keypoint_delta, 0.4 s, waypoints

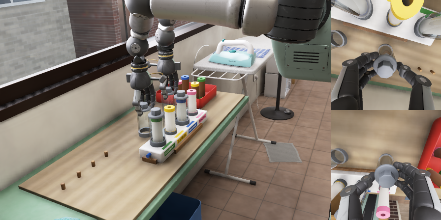R -16 474 1282, 0 100 -1, 34 1 94, 47, tips 0 -31 144, 23 26 146, 0 33 147, -23 23 145. L -108 472 1127, 0 100 0, -33 0 -94, 48, tips 0 32 145, 23 -25 146, 0 -34 147, -23 -24 146. Base. Camera 1424, -2 39 92, 100 6 0

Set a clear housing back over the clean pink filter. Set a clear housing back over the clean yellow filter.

R502411498504500514494500487t500533486i500481494m500471492r500485495 L502411499506499513495500486t500465485i500518494m500528493r500519494 B500500500
